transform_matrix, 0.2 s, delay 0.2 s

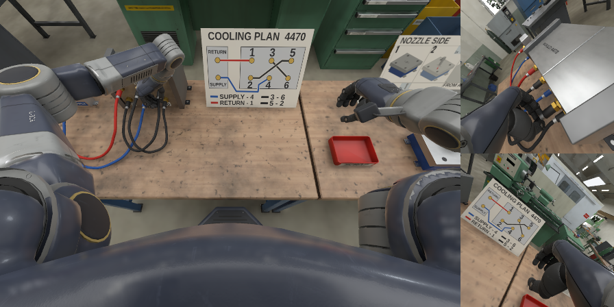R 380 -299 1152, 21 0 -98, 98 0 21, 26, tips 15 26 124, 21 67 125, 4 68 126, -12 68 122, -28 70 110. L 560 285 986, -1 -1 -100, -1 -100 1, 6, tips 15 -35 124, 21 -58 124, 5 -55 126, -13 -52 122, -28 -54 109. Base. Head 0 66. Camera 92 -1 1520, 41 0 -91, 0 -100 0
right matrix: 0.003 0.978 0.208 0.380 1.000 -0.003 0.001 -0.299 0.001 0.208 -0.978 1.152; gripper: 0.026; thumb: 0.015 0.026 0.124; index: 0.021 0.067 0.125; middle: 0.004 0.068 0.126; ring: -0.012 0.068 0.122; little: -0.028 0.070 0.110
left matrix: 1.000 -0.006 -0.007 0.560 -0.006 -1.000 -0.005 0.285 -0.006 0.005 -1.000 0.986; gripper: 0.006; thumb: 0.015 -0.035 0.124; index: 0.021 -0.058 0.124; middle: 0.005 -0.055 0.126; ring: -0.013 -0.052 0.122; little: -0.028 -0.054 0.109
base: 0.000 0.000 0.000
head: 0.000 1.150

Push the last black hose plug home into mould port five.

right matrix: 0.003 0.978 0.208 0.380 1.000 -0.003 0.001 -0.299 0.002 0.208 -0.978 1.152; middle: 0.004 0.068 0.125; ring: -0.012 0.067 0.122; little: -0.028 0.069 0.110
left matrix: 1.000 -0.005 -0.006 0.563 -0.005 -1.000 -0.005 0.285 -0.006 0.005 -1.000 0.988; gripper: 0.000; thumb: 0.017 -0.056 0.116; index: 0.021 -0.051 0.122; middle: 0.005 -0.043 0.122; ring: -0.013 -0.051 0.122; little: -0.028 -0.052 0.109
head: 0.001 1.149
